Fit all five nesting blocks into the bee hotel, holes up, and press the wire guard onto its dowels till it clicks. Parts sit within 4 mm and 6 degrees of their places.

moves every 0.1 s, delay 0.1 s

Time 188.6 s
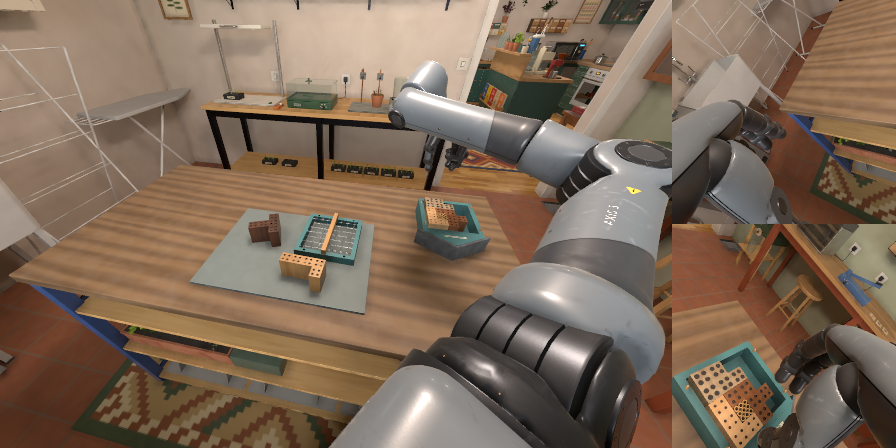C540 R569569399500600499598500518045t517516623i526578624m506577625r487540566e591538319 L366555272500600501568500427096t517513622i529394623m506393625r482393621e383560184 E458540

R492508503500498501500e499504502
R488510502499497501500e499507503
R486512502499496501500e499507503
R483514502500495501500e498506504
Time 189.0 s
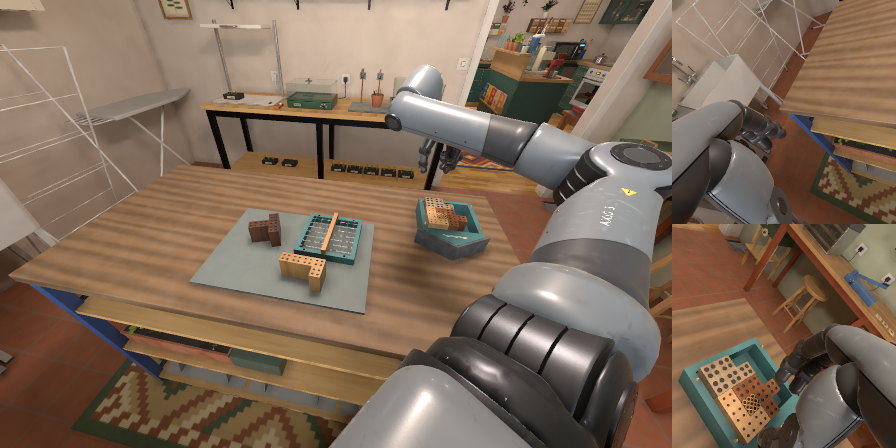C540 R566571399499600499598501521045t517516623i526578624m506577625r487540566e591539319 L366555272500600501568500427096t517513622i529394623m506393625r482393621e383560184 E458540

R479516501500494502500e497507505
R475517501499493503500e496508506
R472518500499493503500e495508507
R468518499500492502500e493505508
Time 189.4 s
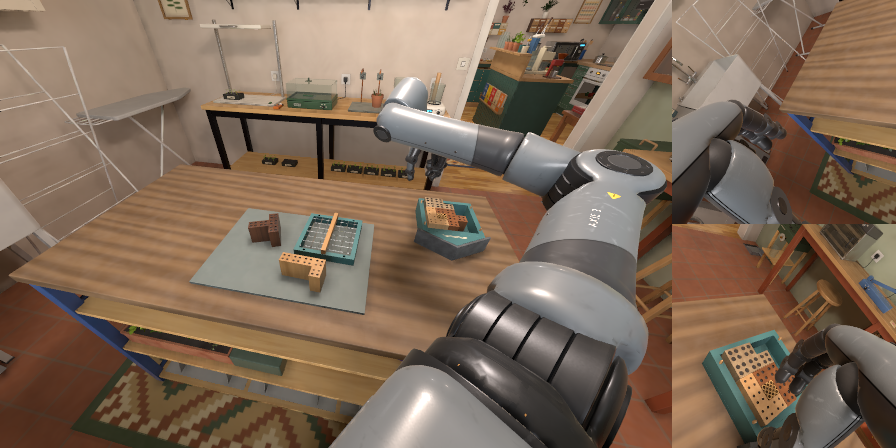C540 R556578399497600498595503530045t517516623i526578624m506577625r487540566e589542321 L366555272500600501568500426096t517513622i529394623m506393625r482393621e383560184 E458540

R464518498500491503500e492506509
R460518496499489503500e489505511
R458517493499489503500e490503510
R455516491500488503500e487504512
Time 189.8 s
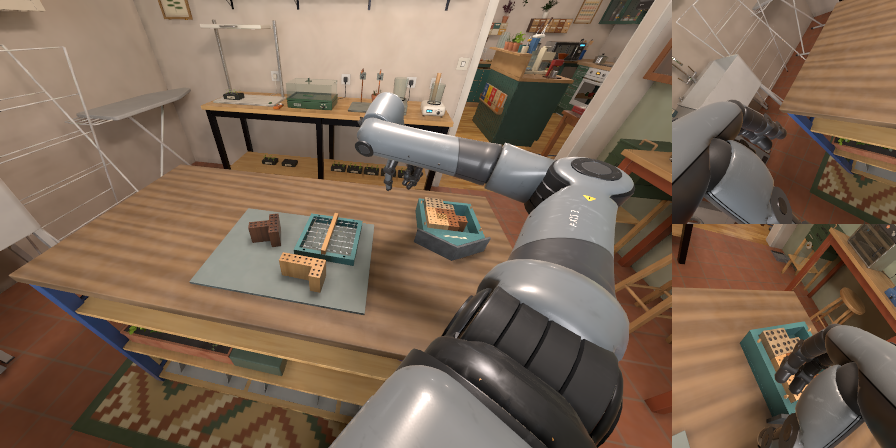C540 R540585397494600497590507543045t517516623i526578624m506577625r487540566e586546325 L366555273500600501568500427096t517513622i529394623m506393625r482393621e383560184 E458540

R453514489500487503500e485502513
R452513486500486503500e484500513
R452511483500486503500e482502514
R452510480500486502500e480502515
